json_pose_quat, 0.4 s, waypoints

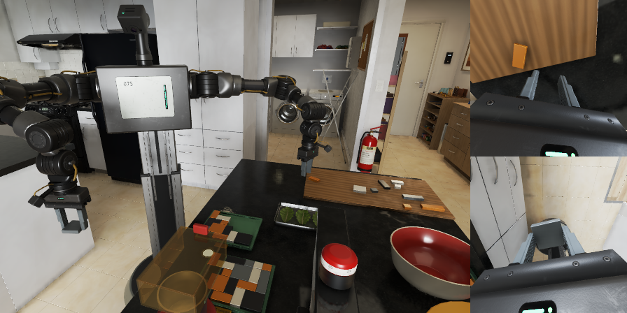R 520 -208 1013, 0 0 -100, -25 -97 0, 51. L 251 687 985, 0 -1 -100, 57 -82 1, 38. Base. Camera 1272 142 1496, -91 18 -36, 20 98 0
{"right": {"position": [0.520, -0.208, 1.013], "rotation": [0.000, 0.992, -0.126, -0.001], "gripper": 0.051}, "left": {"position": [0.251, 0.687, 0.985], "rotation": [0.003, 0.955, 0.296, 0.001], "gripper": 0.038}, "base": [0.000, 0.000, 0.000]}

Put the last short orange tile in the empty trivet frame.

{"right": {"gripper": 0.047}, "left": {"position": [0.220, 0.751, 0.969], "rotation": [-0.001, 0.964, 0.267, 0.003]}}
